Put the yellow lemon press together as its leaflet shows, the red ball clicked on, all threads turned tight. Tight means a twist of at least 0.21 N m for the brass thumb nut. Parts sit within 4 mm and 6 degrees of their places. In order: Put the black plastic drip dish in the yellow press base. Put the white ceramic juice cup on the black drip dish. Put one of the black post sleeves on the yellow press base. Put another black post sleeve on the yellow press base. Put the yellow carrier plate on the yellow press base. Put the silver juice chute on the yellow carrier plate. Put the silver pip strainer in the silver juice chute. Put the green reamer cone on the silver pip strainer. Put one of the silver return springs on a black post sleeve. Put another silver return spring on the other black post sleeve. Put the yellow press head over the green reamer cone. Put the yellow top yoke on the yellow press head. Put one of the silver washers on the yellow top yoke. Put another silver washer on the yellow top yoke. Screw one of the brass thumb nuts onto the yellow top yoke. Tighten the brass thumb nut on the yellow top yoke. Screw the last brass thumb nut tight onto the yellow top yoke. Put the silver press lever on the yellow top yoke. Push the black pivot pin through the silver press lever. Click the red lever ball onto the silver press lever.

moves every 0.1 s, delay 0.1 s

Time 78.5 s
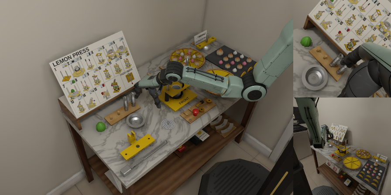C545 R496742479500600501419500559111t519490648i530617652m508623649r487548580e607696459

R475540496
R479535499500500501500
R484525501
R490516501
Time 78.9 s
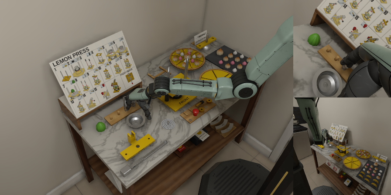C545 R486759478501600500419500559111t519490648i530617652m508623649r487548580e597692459

R496508501
hold
hold
hold
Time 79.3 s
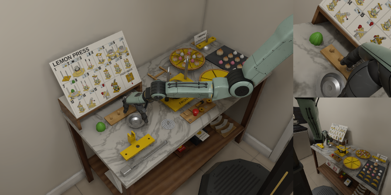C545 R484762478500600500419499559111t519490648i530617652m508623649r487548580e596691459

R500500501
hold
R500501501
hold
hold
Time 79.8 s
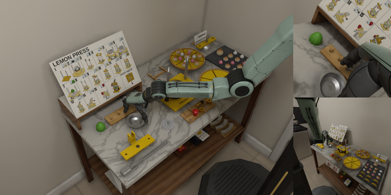C545 R484762478499600500419499559111t519490648i530617652m508623649r487548580e596691459

hold
R500504500499500499500
R500510500
R500515500
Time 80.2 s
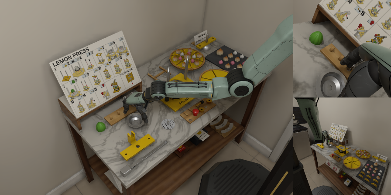C545 R484765478500600500419501559111t519490648i530617652m508623649r487548580e595691459

R500517500
R500514500
R500510500
R500506500
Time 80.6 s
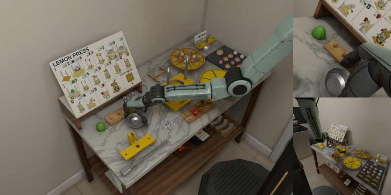C545 R484770478500600499419501559111t519490648i530617652m508623649r487548580e594690459

R501502500
hold
Rt500502500m500497500
Rt500506500i500501498m500494500
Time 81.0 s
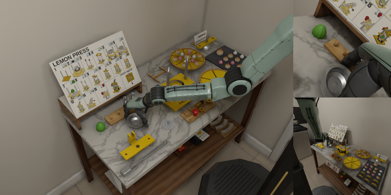C545 R484771478500600500419501559110t519491649i530617652m508622649r487548580e594690459

Rt500509500i500498498m500491500
Rt500510500i500493499m500489501
Rt500505500i500492499m500494500
Rt501500500i500495500m500499500
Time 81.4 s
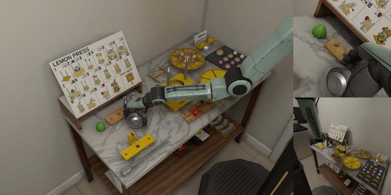C545 R484771478500600500419500559095t519499648i531613650m508613650r487548580e594690459

Rt500508501i500499500m500498500r500500499
Rt500517501i500497501m500495500r500500496
Rt500523501i500494501m500491500
Rt501520501i499491501r500500496
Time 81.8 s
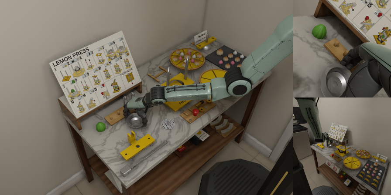C545 R484771478500600500419501559093t519501649i531613650m508613650r487548576e594690459

Ri499490501m500489500r500500497
Rr500500497
Rr500501497
Rr500501497
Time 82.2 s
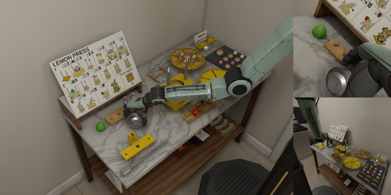C545 R484771478500600500419501559092t519501649i531613650m508612650r487549573e594690459

hold
Rr500501497
hold
hold
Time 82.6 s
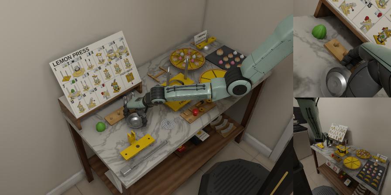C545 R484771478500600500419501559092t519501649i531613650m508612650r487550569e594690459

Rr500501498
R500500499
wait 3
R500494500
R500485500
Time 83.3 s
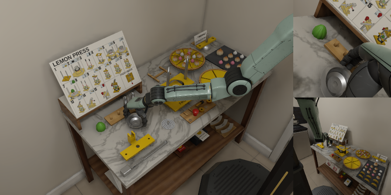C545 R484769478500600500419500559076t520512650i530607651m508606650r487551567e594690459

R501475500t501518500r500501500
R502467500t500506499i500494500m500496500
R508462502500500499500t499486499i501504499m500505500r500498509
R514462505499499498500t499484499
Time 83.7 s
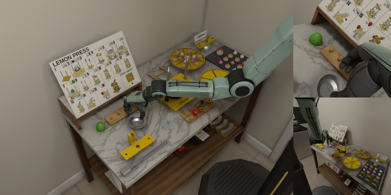C545 R486756478500600500419500559064t520519649i530602651m508602650r487551569e598692459

R512476504
Rr500499506
Rm500501500r500499504
hold
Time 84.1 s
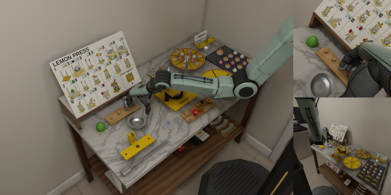C545 R489750479502600499419502558083t519505648i531608650m508607650r487548579e601694459

hold
hold
R500505498t500498500i500501500m500501500
R498511496t500495500i500505500m500505500
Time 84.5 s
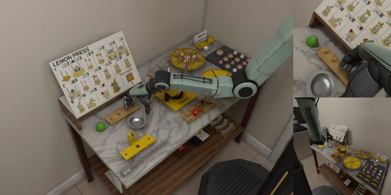C545 R489751479502600499419502558084t519505648i531608650m508608650r487548580e601693459

R495519494t500492500i500508500m500508500
R493524494501501501500t500490500i500509500m500510500
R494521496t500490500i500510500m500510500
R497514498501500502500
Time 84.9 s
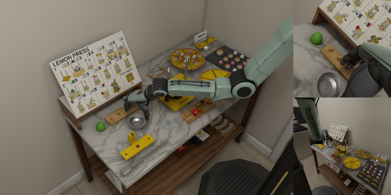C545 R486760476501600500419501559106t519493648i531619650m508619650r487548580e598692458

R499507499
hold
hold
R499505500
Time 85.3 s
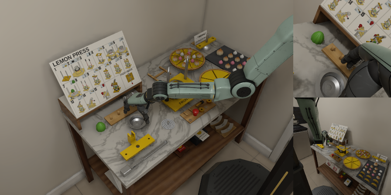C545 R486762476500600500419500559113t519490648i531623650m508622650r487548580e598692458

R499510500
R499515500
R500517500500501500500
R500515500
